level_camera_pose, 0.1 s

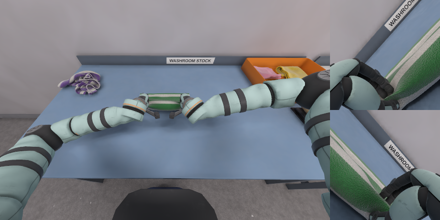R 89 440 363, 0 96 27, 0 -27 96, 18, tips 13 24 105, 18 55 106, 3 54 105. L -95 440 363, 0 96 28, 1 28 -96, 12, tips 13 -27 104, 17 -51 105, 3 -52 105. Base. Head 0 40. Camera 1278, 0 80 60, 100 0 0
R522610341500596527500473596018t500500500i500500500m500500500 L476610341500596528501528404012t500500500i500500500m500500500 B500500500 E500500

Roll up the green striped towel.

R522609342500598518500482598015t500502500i500498499m500499499 L477609343500598518501518402012t500499500
